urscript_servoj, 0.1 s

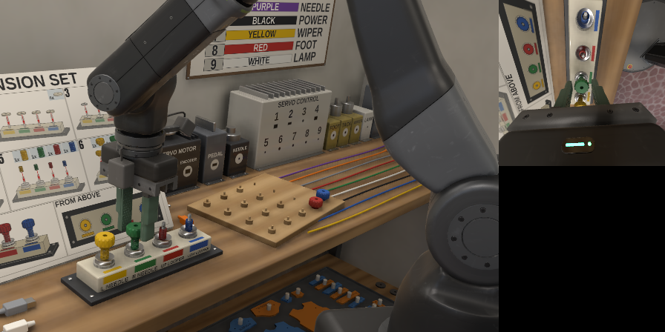R joints -56 41 95 0 44 106, 367 345 79, 0 -1 -100, -76 -64 1, 37. Torso joints 462. Base. Camera -448 431 492, 90 -28 -34, -25 -96 11
servoj([-0.9838, 0.7206, 1.6624, -0.0008, 0.7648, 1.8553])
rq_move(170)
set_torso([0.462])
set_base([0.000, 0.000, 0.0000])

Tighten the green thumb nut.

servoj([-0.9822, 0.7194, 1.6677, 0.0019, 0.7533, 1.3773])
